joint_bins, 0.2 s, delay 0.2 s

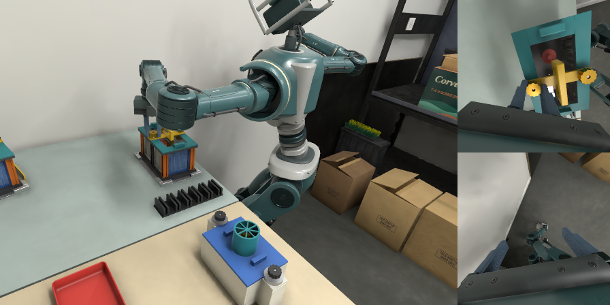R joints 89 143 -67 137 -73 105 -104, 101 -469 217, 0 0 -100, -98 -18 0, 110. L joints 104 75 -102 123 -85 89 171, 363 312 144, 0 -1 -100, -84 -54 1, 27. Torso joints 376. Base. Camera -187 1073 613, 30 -82 -49, -91 -39 11

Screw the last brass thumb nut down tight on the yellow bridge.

128 128 128 128 128 128 128 255 126 128 130 128 128 129 89 0 128 128 128 128
